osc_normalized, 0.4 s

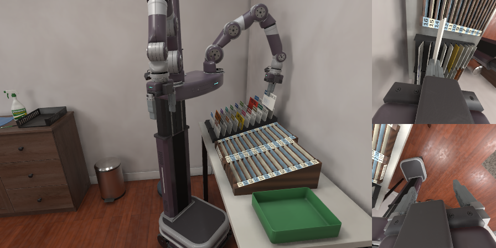R 215 -405 394, 0 0 -100, 0 -100 0, 94. L 333 390 303, -14 -12 -98, -71 -68 18, 2. Base. Camera 831 -978 671, -61 70 -37, 77 64 -5

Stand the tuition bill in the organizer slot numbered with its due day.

[0.000, 0.000, 0.000, 0.000, 0.000, 0.000, -1.00, 0.425, -0.389, -0.068, 0.000, 0.000, 0.000, 1.00, 0.000, 0.000, 0.000]
